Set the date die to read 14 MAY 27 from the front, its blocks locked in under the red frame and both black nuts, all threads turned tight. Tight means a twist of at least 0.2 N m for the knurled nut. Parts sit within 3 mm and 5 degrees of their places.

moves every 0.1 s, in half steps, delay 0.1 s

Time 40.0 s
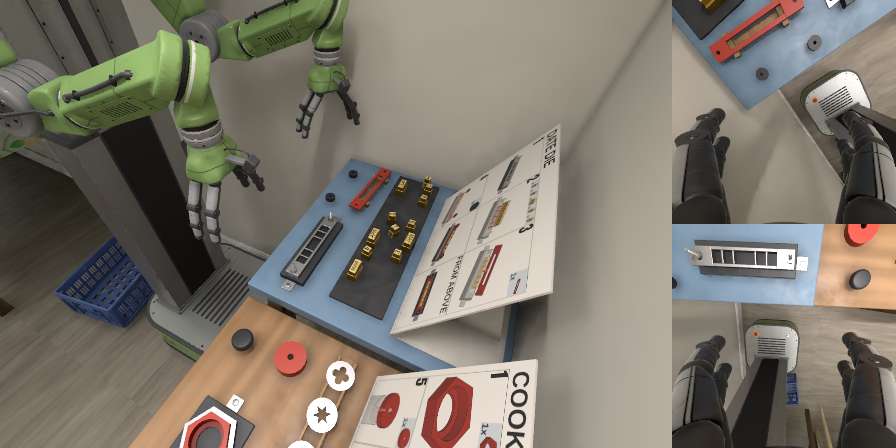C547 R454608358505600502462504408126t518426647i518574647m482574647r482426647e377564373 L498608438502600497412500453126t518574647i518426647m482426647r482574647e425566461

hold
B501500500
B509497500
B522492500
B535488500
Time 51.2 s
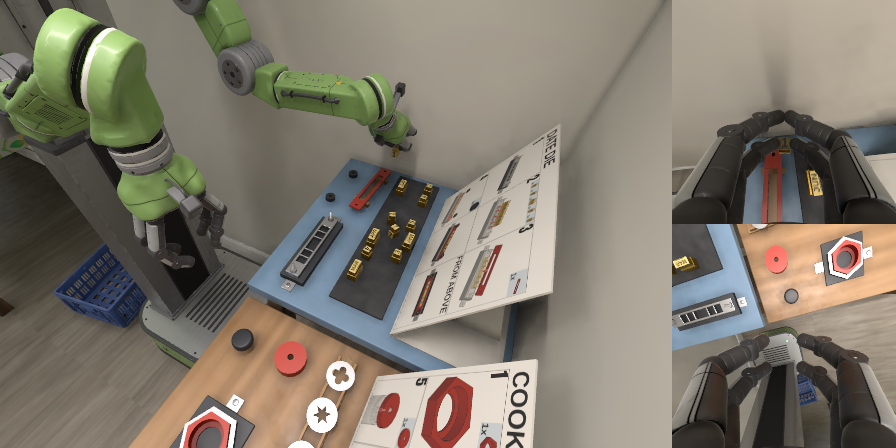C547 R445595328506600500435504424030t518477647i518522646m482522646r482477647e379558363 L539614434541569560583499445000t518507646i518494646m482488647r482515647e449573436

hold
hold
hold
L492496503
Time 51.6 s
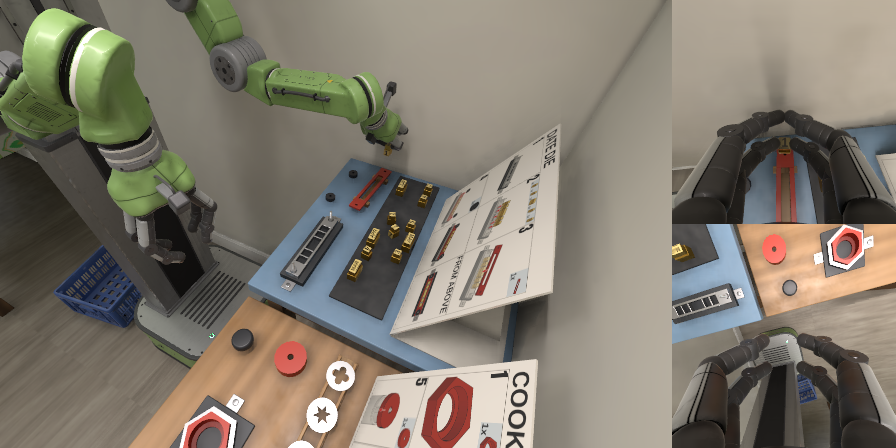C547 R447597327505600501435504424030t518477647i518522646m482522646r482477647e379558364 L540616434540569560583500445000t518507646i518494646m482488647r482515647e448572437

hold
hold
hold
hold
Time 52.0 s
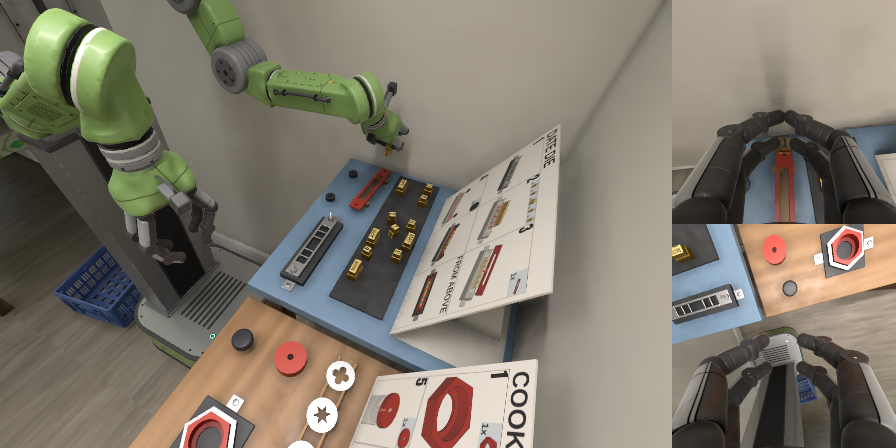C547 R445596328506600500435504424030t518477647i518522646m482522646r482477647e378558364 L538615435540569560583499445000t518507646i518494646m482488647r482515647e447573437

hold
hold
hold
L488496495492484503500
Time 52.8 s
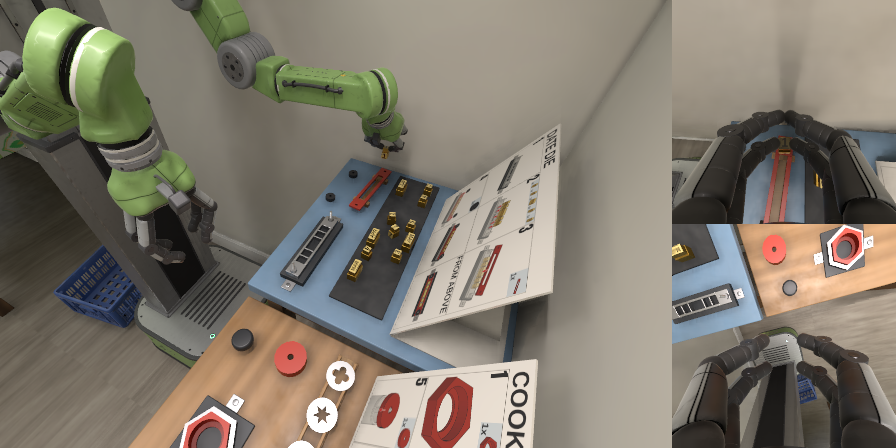C547 R445596328506600501435504424030t518477647i518522646m482522646r482477647e379558364 L535616431519579559596498471000t518507646i518494646m482488647r482515647e458565432

L478500479464432505500
R496498502 L475498482466430500500
L471498480468430496500
L468500476469430492500
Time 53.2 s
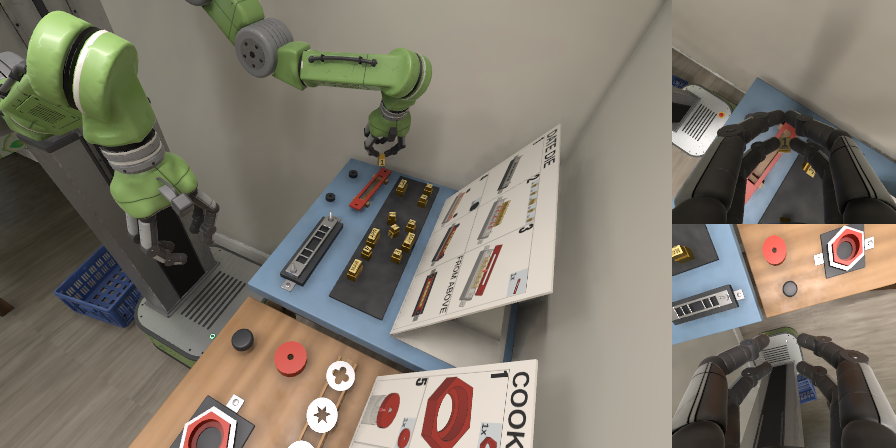C547 R446597328505600501435504424030t518477647i518522646m482522646r482477647e378558364 L530617426493591540598499521000t518507646i518494646m482488647r482515647e464561434

L468502474473428488500
L470502472475428486500
L470504470479428485500
L470504466483426485500
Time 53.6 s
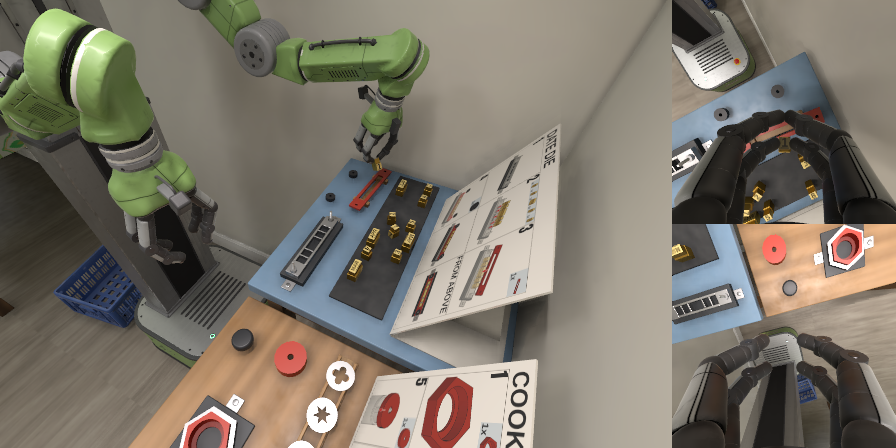C547 R446597328505600501435504424030t518477647i518522646m482522646r482477647e378558364 L524618419488598515574499567000t518507646i518494646m482488647r482515647e459565439

L469502464487426485500
L469502462491426485500
L471502460495426486500
L473502458497426490500
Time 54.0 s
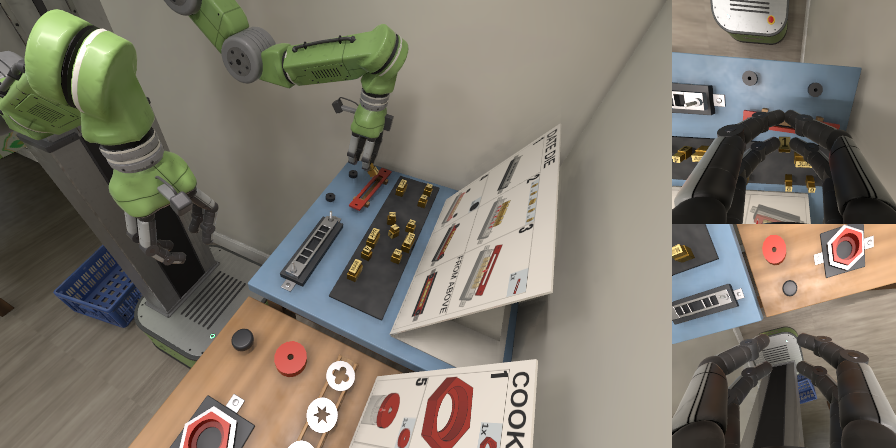C547 R446597328505600501435504424030t518477647i518522646m482522646r482477647e378558364 L518619411495600502527499596000t518507646i518494646m482488647r482515647e450570441

L477500458497426492500e479510491
L479500459500426496500e487506489
L479500459500424500500e493498484
L483498459498424502500e499492484
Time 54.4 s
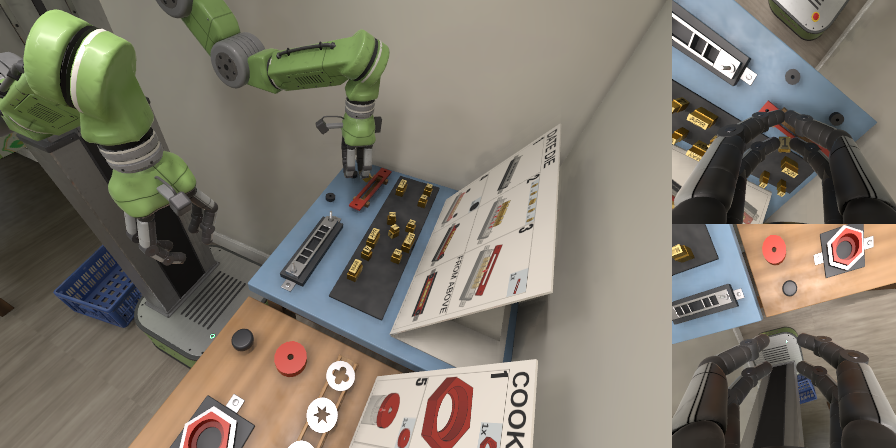C547 R446597328505600501435504424030t518477647i518522646m482522646r482477647e379558364 L513620401499600501472499596000t518507646i518494646m482488647r482515647e447570438

L483500461496426504500e505492486
L485498463493426509500e507492489
L487498463489426509500
L488496467485426509500
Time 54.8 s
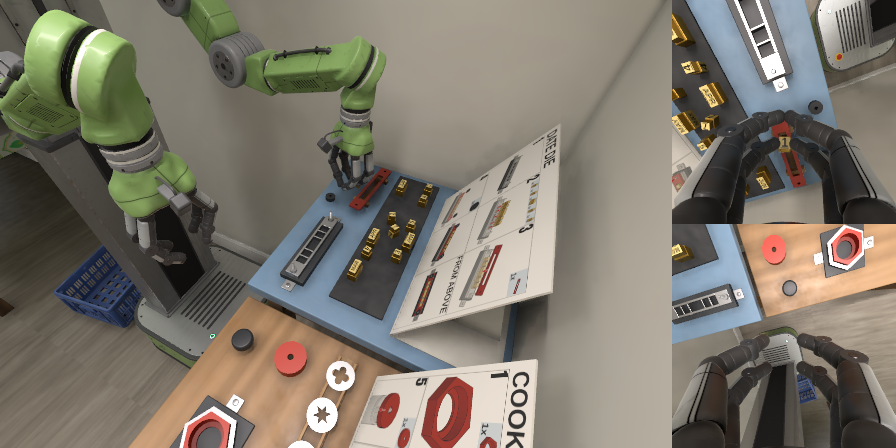C547 R446597328505600501435504424030t518477647i518522646m482522646r482477647e378558364 L510620393496600496425499566000t518507646i518494646m482488647r482515647e448569436

L488498471483426509500
L488496473478428508500
L486496475476430504500
L486496477474430500500
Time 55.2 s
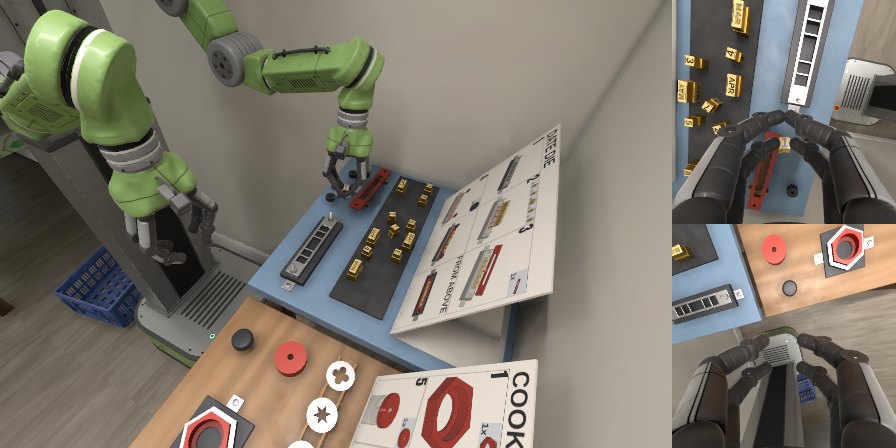C547 R446597328505600501435504424030t518477647i518522646m482522646r482477647e378558364 L507619385496598480401500517000t518507646i518494646m482488647r482515647e444571439

L486496477472430498500
L482498479470432494500
L481498481469432490500
L481498481469432484500
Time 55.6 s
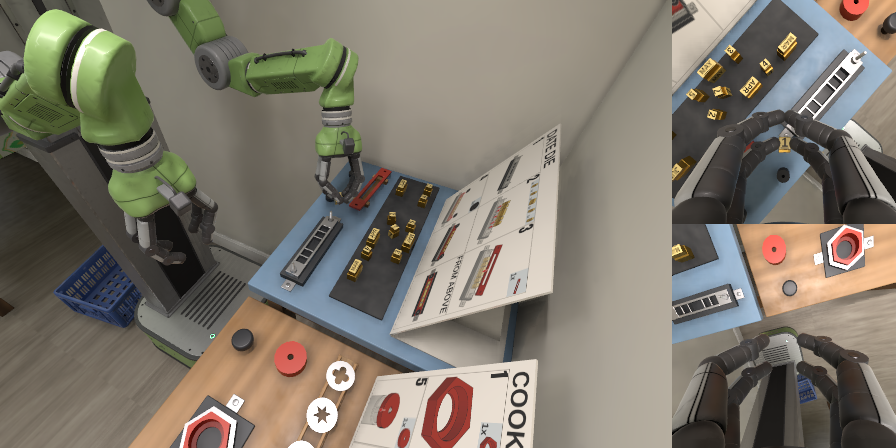C547 R446597328505600501435504424030t518477647i518522646m482522646r482477647e378558364 L505619380514591462406500465000t518507646i518494646m482488647r482515647e430576446

L479500481473434480500
L479502481476438478500
L479504483478442477500
L481504483482454479500
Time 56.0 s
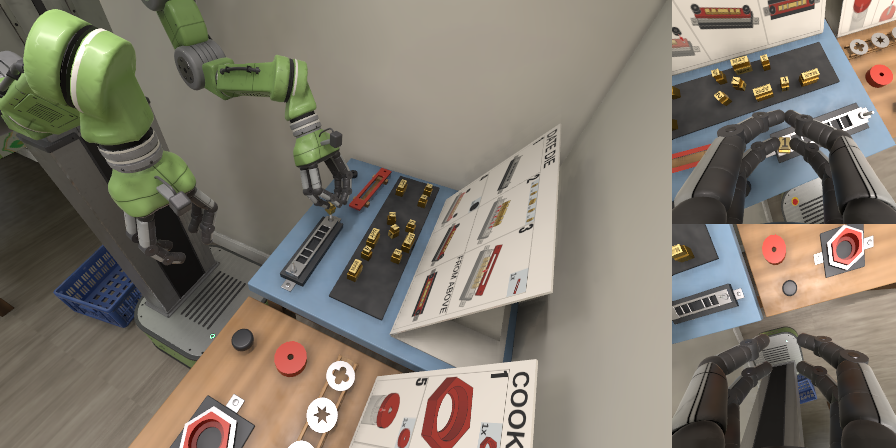C547 R446597328505600501435504424030t518477647i518522646m482522646r482477647e379558364 L502619375546579460434500425000t518507646i518494646m482488647r482515647e417579454

L483508487489466483500
L487512491493476486500
L492518495495482490500
L494512496
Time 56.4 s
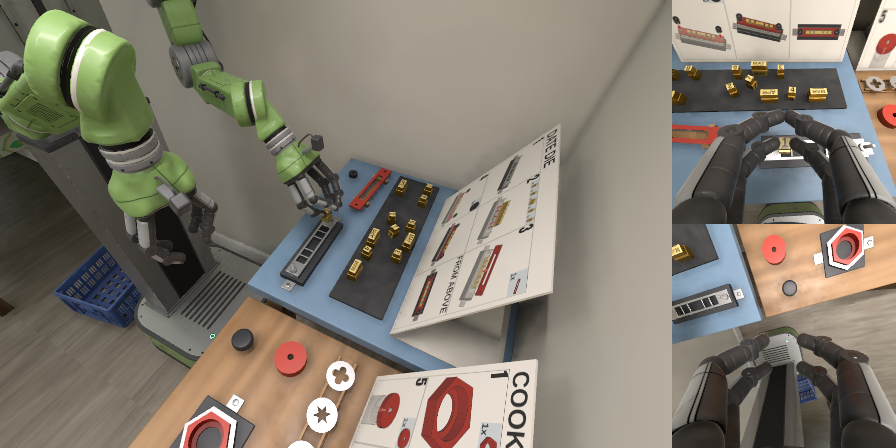C547 R446597328505600501435504424030t518477647i518522646m482522646r482477647e379558364 L500621373563570467454500411000t518507646i518494646m482488647r482515647e415580456

L496504500500498498500
hold
hold
hold
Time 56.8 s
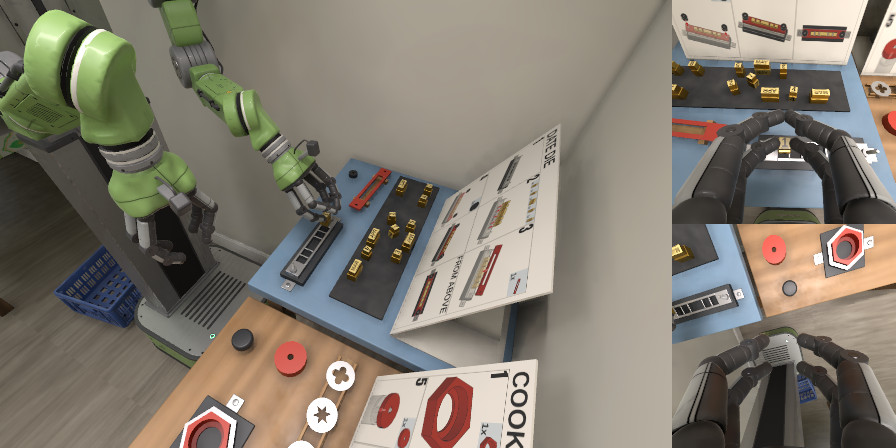C547 R446597328505600501435504424030t518477647i518522646m482522646r482477647e379558364 L499622373565569468456500410000t518507646i518494646m482488647r482515647e415580456

hold
L498498502
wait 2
L496506504
L494514504500502500500
L494518504
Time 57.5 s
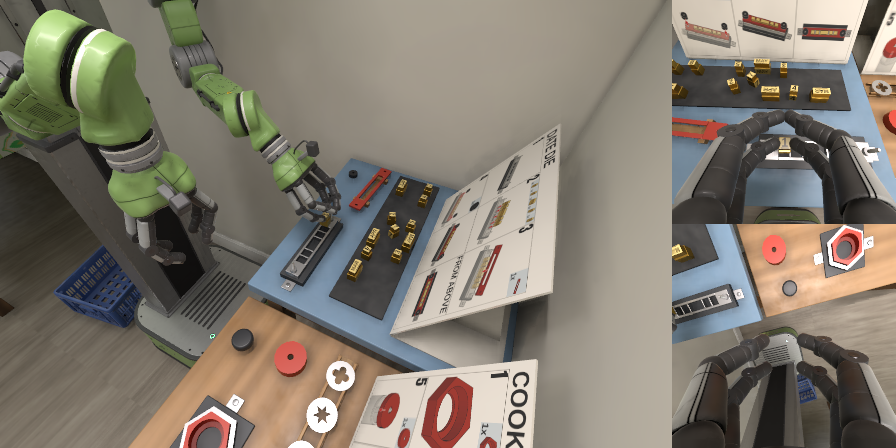C547 R446597328505600501435504424030t518477647i518522646m482522646r482477647e379558364 L499624373565569468455500410000t518507646i518494646m482488647r482515647e414580457

L496516502
L498516502
L498514500
L498512502
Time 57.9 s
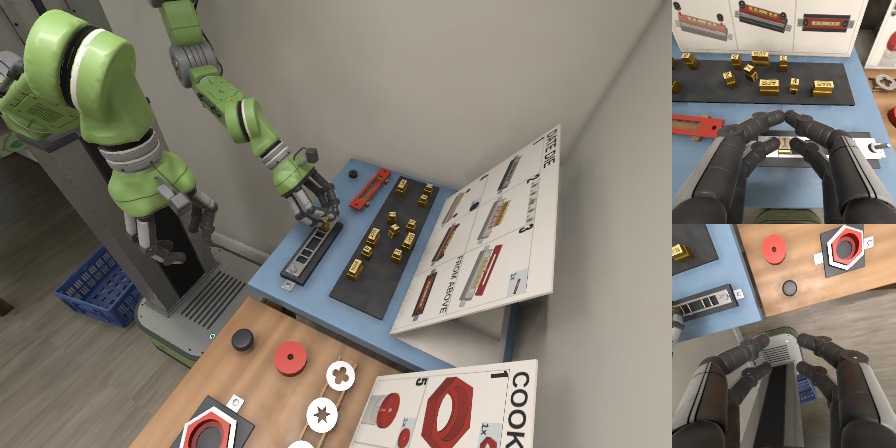C547 R446597328505600501435504424030t518477647i518522646m482522646r482477647e379558364 L499628373564569468455500411000t518507646i518494646m482488647r482515647e414580457

L498510502
L500510500
L500508500
L498504502
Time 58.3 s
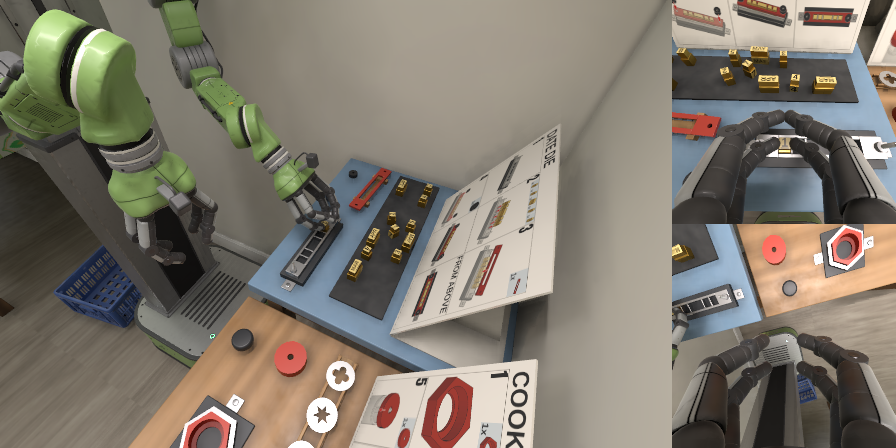C547 R446597328505600501435504424030t518477647i518522646m482522646r482477647e379558364 L499630373565569468455500411000t518507646i518494646m482489647r482515647e414580457

L498502502m500506498
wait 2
Lt500499499
Lt500502500i500499500m500502499r500496499
Lt500508500i500492500m500496499r500501499
Lt500512501i500487501m500492500r500505500
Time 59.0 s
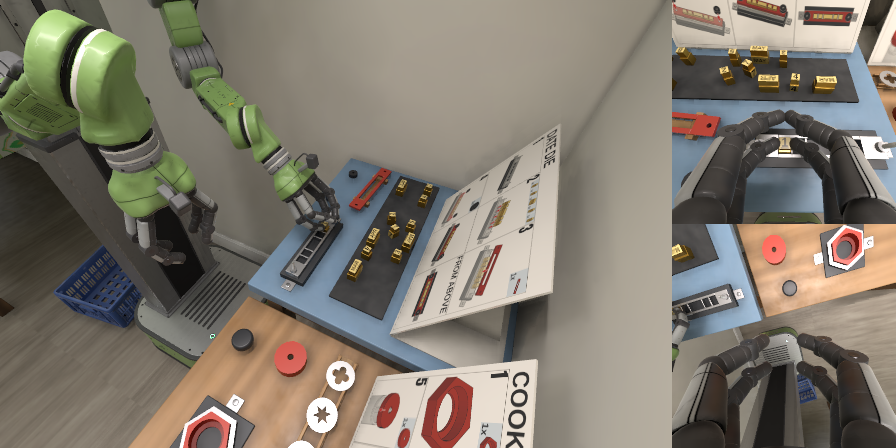C547 R446597328505600501435504424030t518477647i518522646m482522646r482477647e379558364 L499630373565569468455500411000t518508646i518493646m482488647r482515647e414580457

L498498502i500488501m500492500r500506500
L498492502m500492501
L500478502t500502500m500492501r500502500
L502464502m500492501
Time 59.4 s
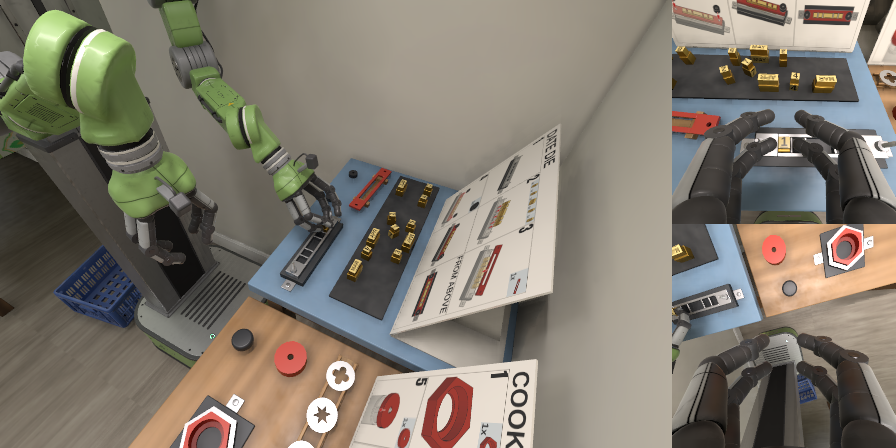C547 R446597327505600501435504424030t518477647i518522646m482522646r482477647e379558364 L498629373564569468455500411023t518519647i518480647m482483646r482520647e414580457

L502452500
L498452502m500499501
L498468500m500502500
Lm500503500
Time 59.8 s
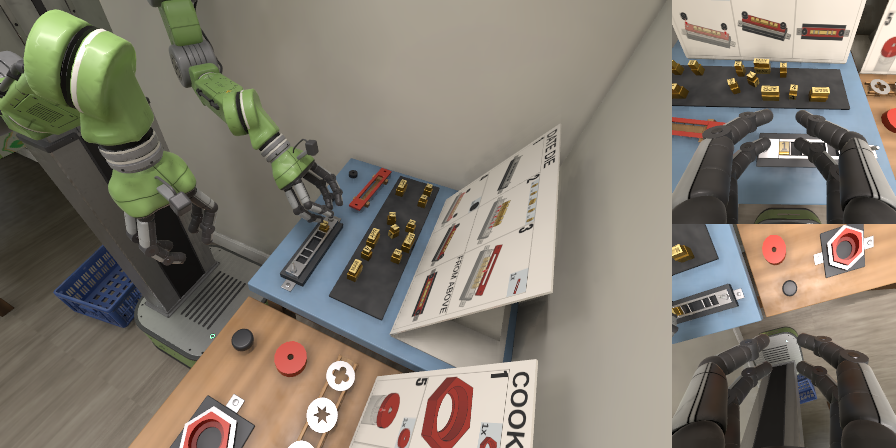C547 R446597328505600501435504424030t518477647i518522646m482522646r482477647e379558364 L498620373565569468455500411024t518520647i518480647m482477647r482520647e414580457

hold
hold
L498498502m500501500 B500499500
B504494500
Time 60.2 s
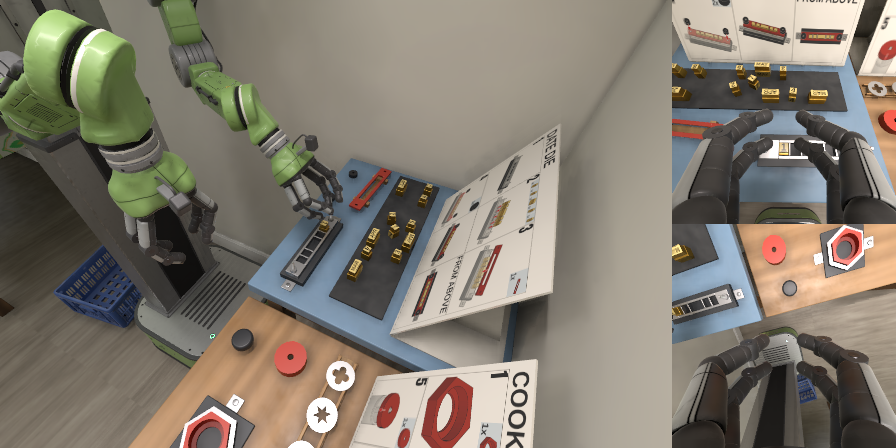C547 R446597328505600501435504424030t518477647i518522646m482522646r482477647e379558364 L498620373564569468455500411024t518520647i518480647m482480647r482520647e414580457

B511484500
B520472500
B527462500
B532454500
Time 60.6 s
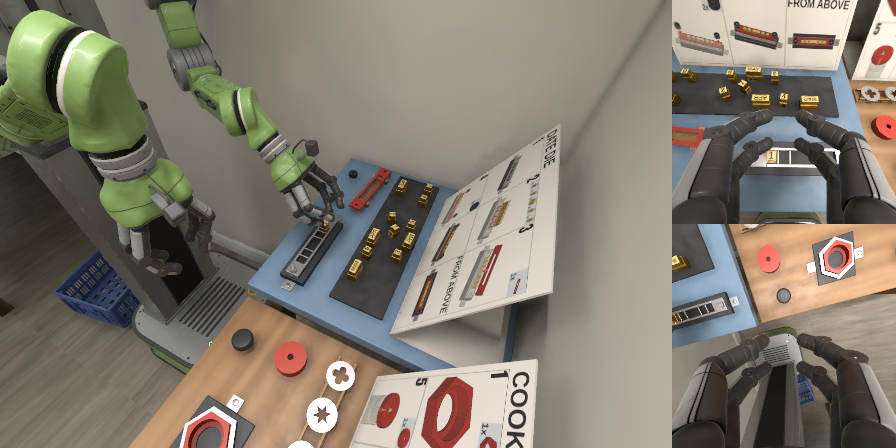C547 R447596316506600500436504424030t518477647i518522646m482522646r482477647e381558351 L500619362565569467455500411024t518520647i518480647m482480647r482520647e416580444

B534451501
B535450501
B533453500
B528459500
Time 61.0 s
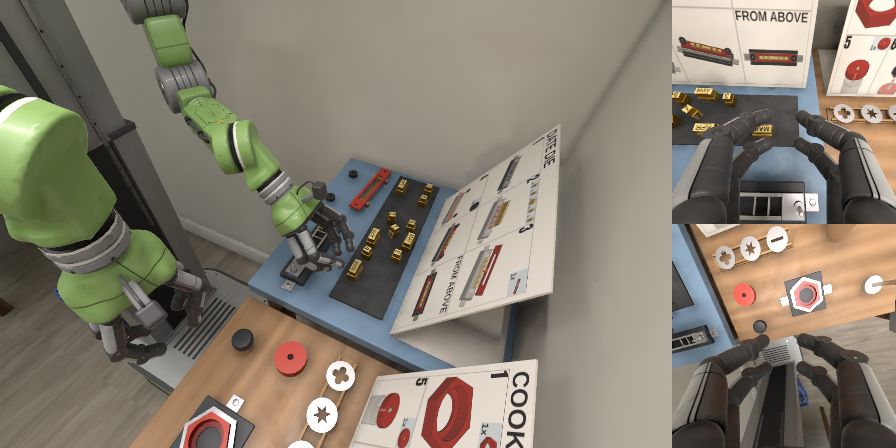C547 R452597288505600501436504424030t518477647i518522646m482522646r482477647e385558325 L505620334564569468455500411024t518520647i518480647m482480647r482520647e420580418

B522468500
B515479500
B507490500
hold
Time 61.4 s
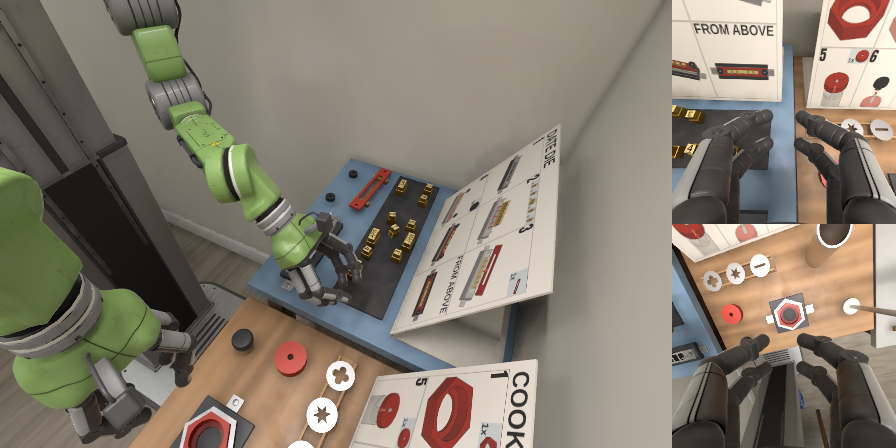C547 R453597276505600501436504424030t518477647i518522646m482522646r482477647e386558313 L506620322565569468455501411024t518520647i518480647m482480647r482520647e421580406

hold
hold
L500500498
hold
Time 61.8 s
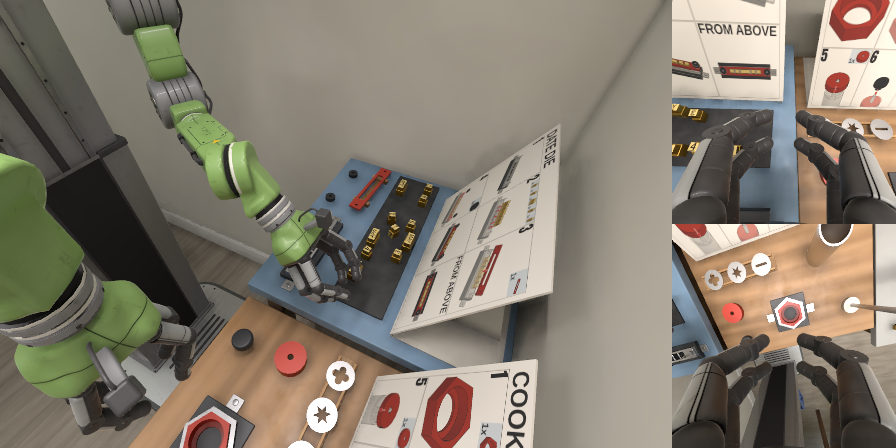C547 R453596278505600500436504424030t518477647i518522646m482522646r482477647e386558313 L506620324565569468455500411024t518520647i518480647m482480647r482520647e421580406

hold
hold
hold
hold
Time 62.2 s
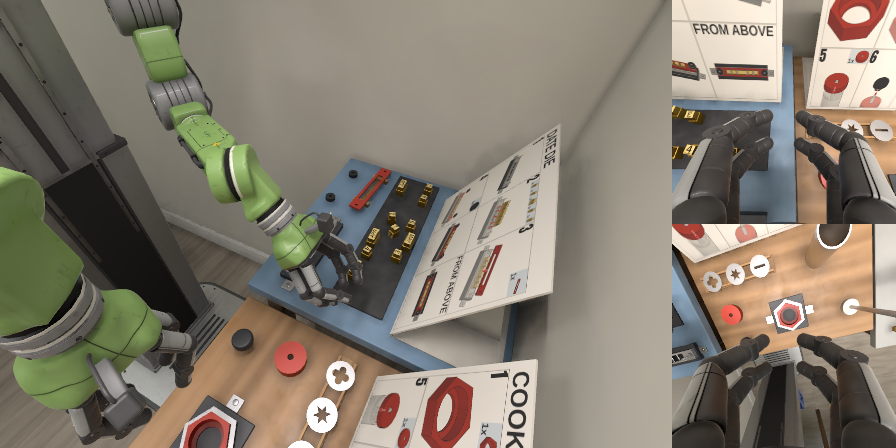C547 R453597276505600501436504424030t518477647i518522646m482522646r482477647e386558313 L506620322565569468455500411024t518520647i518480647m482480647r482520647e422580406

L514492523507508516500
L533488540518516531500
L552492556527526542500
L563500574531534548500
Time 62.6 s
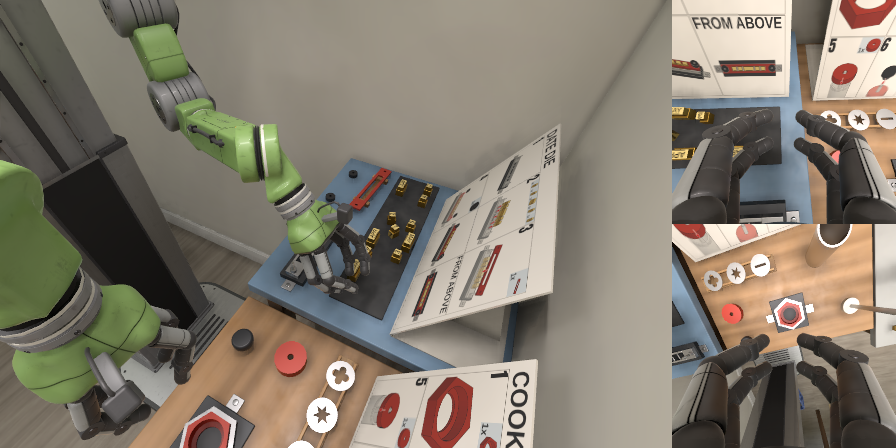C547 R453596277506600501436504424030t518477647i518522646m482522646r482477647e386558313 L512619330546584471446501416024t518520647i518480647m482480647r482520647e428578401

L568498587529540538500
L567498597520542525500
L562498604504542506500
L556496604485540489500
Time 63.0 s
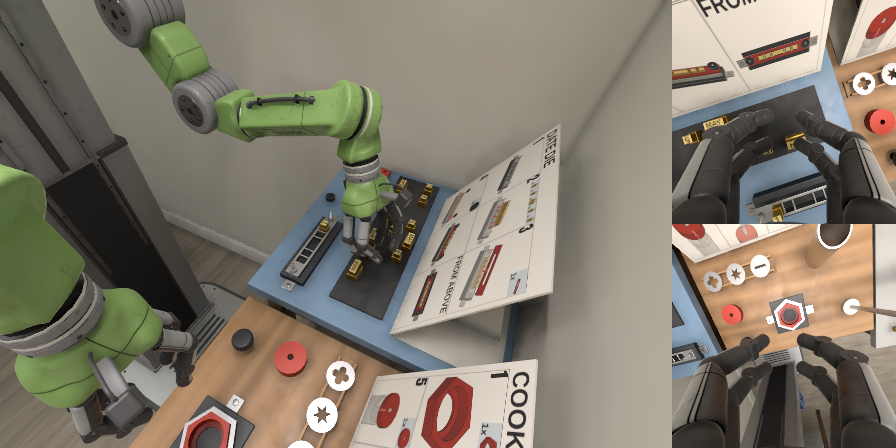C547 R454597277505600501436504424030t518477647i518522646m482522646r482477647e386558313 L526619350522594472422499437024t518520647i518480647m482480647r482520647e442574398

L549498601468538478500
L543500593460534475500
L533506572462526479500
L525514548471518484500
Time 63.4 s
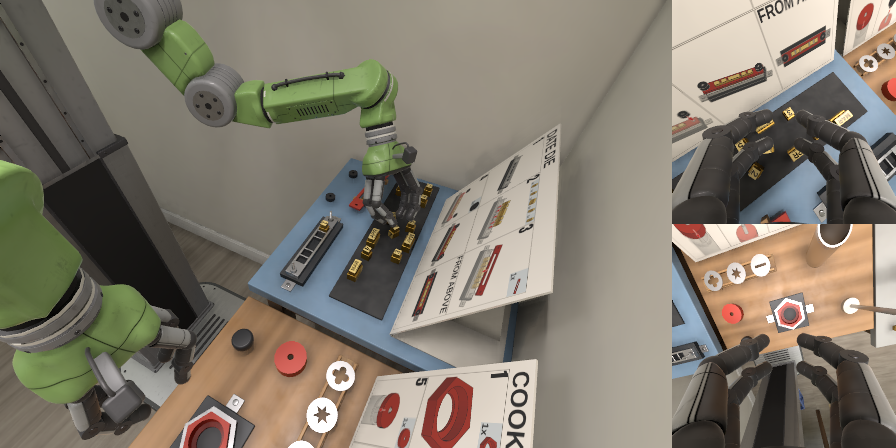C547 R453596277506600501436504424030t518477647i518522646m482522646r482477647e386558313 L535619368525579443409499458024t518520647i518480647m482480647r482520647e443576406

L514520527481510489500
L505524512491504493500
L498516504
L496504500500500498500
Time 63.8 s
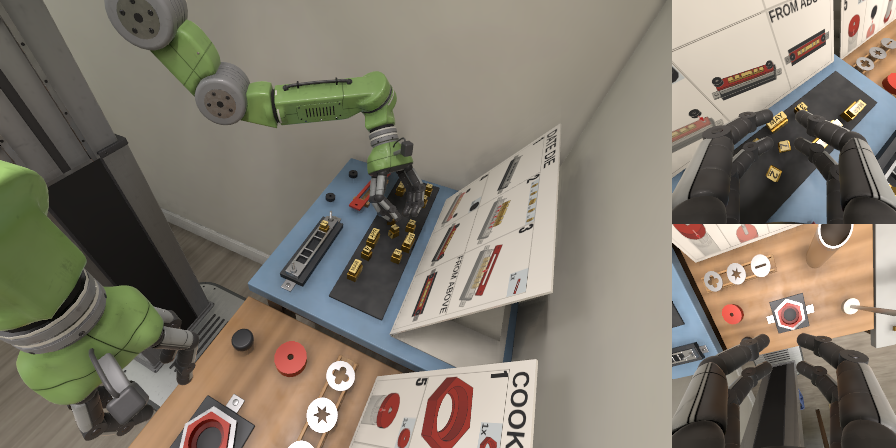C547 R454597277505600501436504424030t518477647i518522646m482522646r482477647e386558313 L538624372526572435407500463024t518520647i518480647m482480647r482520647e445576408

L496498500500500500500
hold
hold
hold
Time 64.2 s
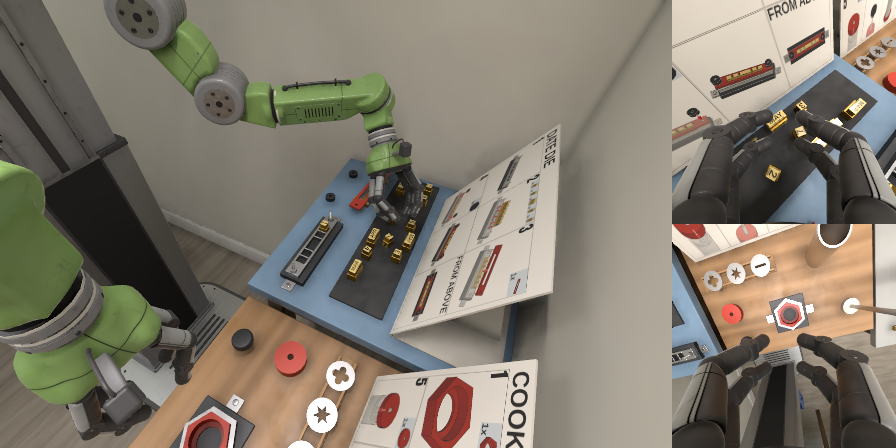C547 R453597277505600501436504424030t518477647i518522646m482522646r482477647e386558313 L538624372526572435407500463024t518520647i518480647m482480647r482520647e445576408

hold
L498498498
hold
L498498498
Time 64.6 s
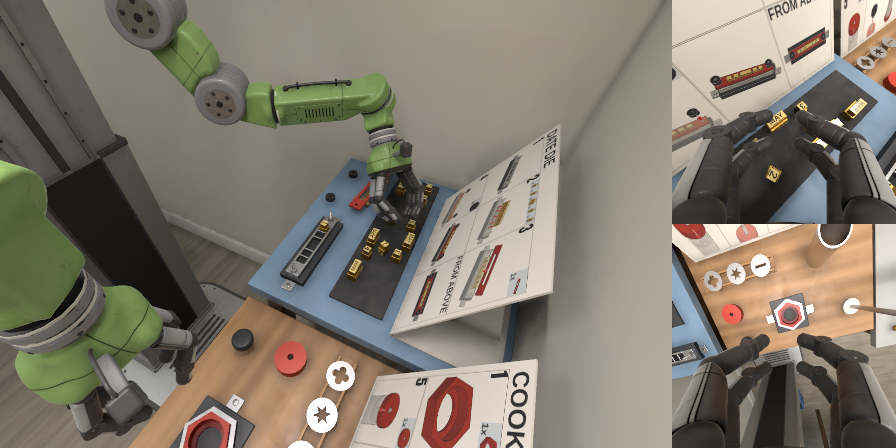C547 R453597277505600501436504424030t518477647i518522646m482522646r482477647e386558313 L538624372526572435407500463024t518520647i518480647m482480647r482520647e445576408

hold
hold
L498482500t500502500i500498500m500497500r500502500
L498468500t500504500i500496500m500496500r500504500
L498476500
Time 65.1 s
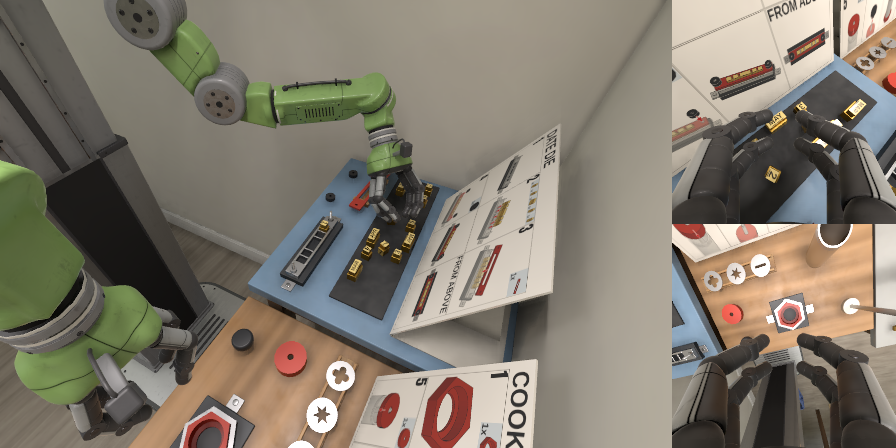C547 R453597277505600501436504424030t518477647i518522646m482522646r482477647e386558313 L538621372526572435407500463026t518521647i518479647m482479647r482521647e445576408

hold
hold
hold
B496501500
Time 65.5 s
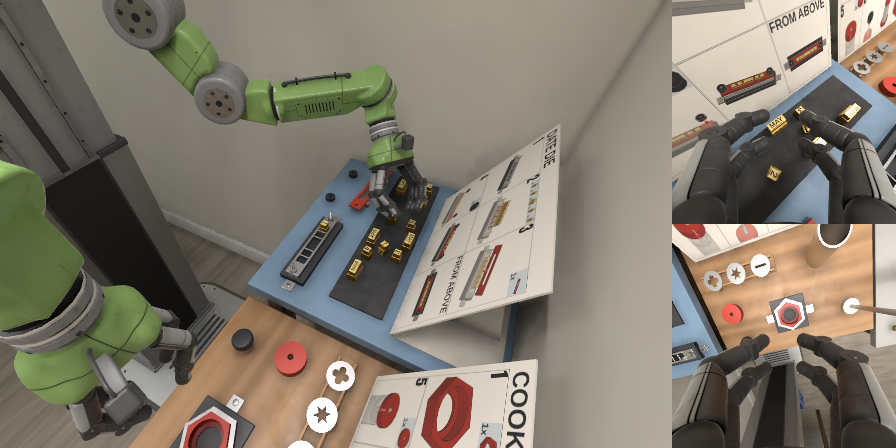C547 R453597277505600501436504424030t518477647i518522646m482522646r482477647e386558313 L538620372526572435407500463032t518524647i518476647m482476647r482524647e445576408

B486506500
B471512500
B459517501
B452520501
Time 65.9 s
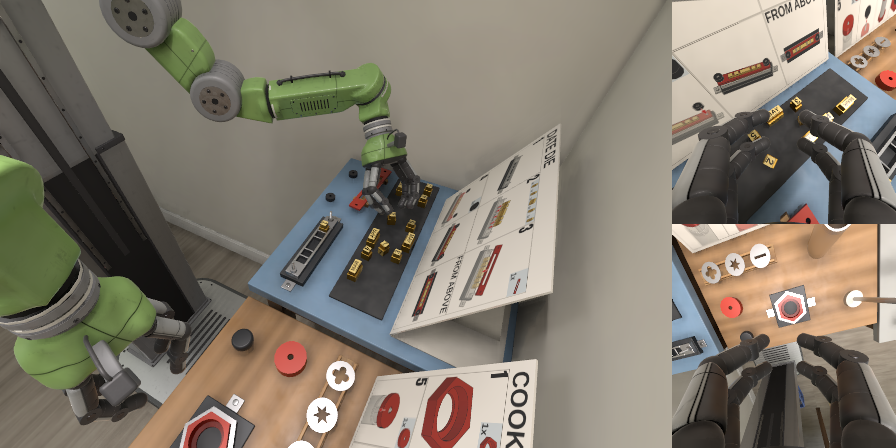C547 R447597284505600501436504424030t518477647i518522646m482522646r482477647e378558322 L531620379525572436407500463032t518524647i518476647m482476647r482524647e436576417

B452520501
B459518500
B471512500
B486506500
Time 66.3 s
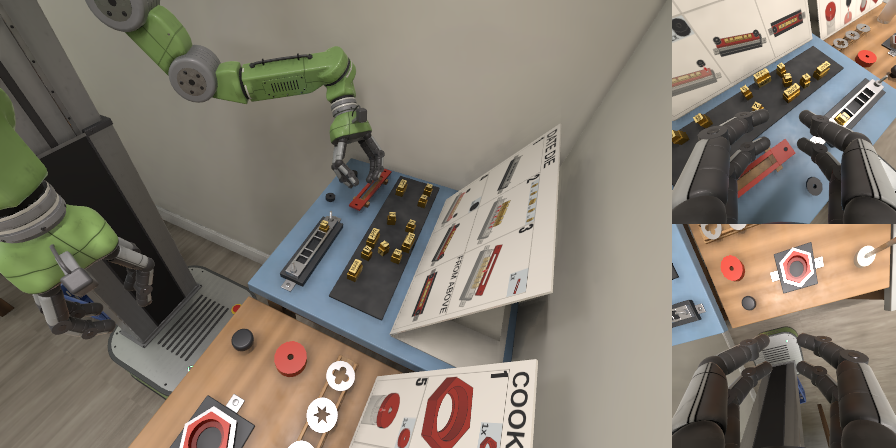C547 R431595303506600500436504423030t518477647i518522646m482522646r482477647e366558337 L516619397526571435407500463032t518524647i518476647m482476647r482524647e424576432

hold
hold
hold
hold
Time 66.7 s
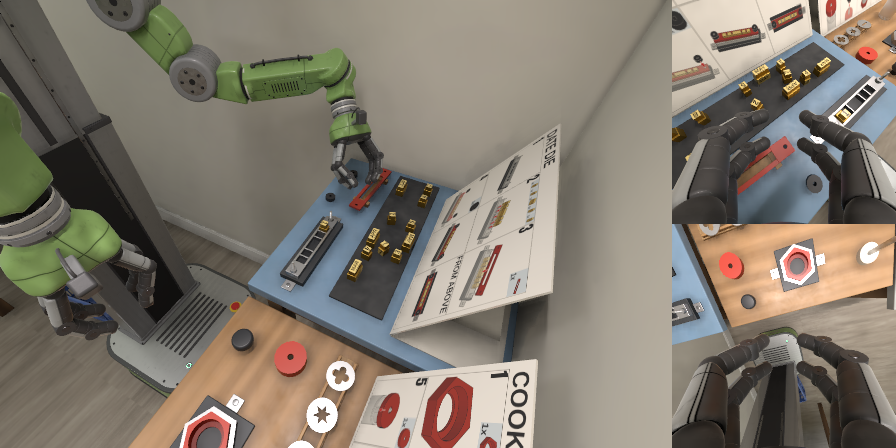C547 R434597300505600501436504424030t518477647i518522646m482522646r482477647e366558337 L518620395526572436407500463032t518524647i518476647m482476647r482524647e424576432

hold
hold
hold
hold
